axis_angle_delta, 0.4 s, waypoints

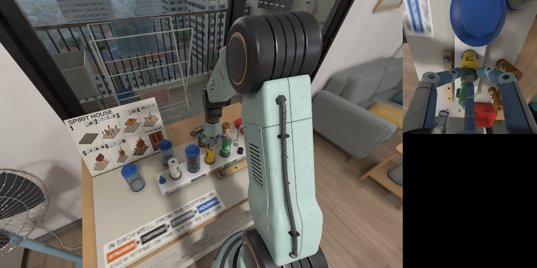R 409 -182 175, 0 0 -100, 83 -56 1, 29, tips 0 -23 146, 20 11 146, -20 11 146. Base. Camera 34 161 749, 56 -43 -71, -61 -79 0

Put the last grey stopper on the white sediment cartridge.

position: 0.0 0.0 0.3; gripper: 3.1; thumb: 0.0 0.0 0.1; index: 0.0 0.0 0.0; middle: 0.0 0.0 0.1
base: 0.0 0.0 0.0
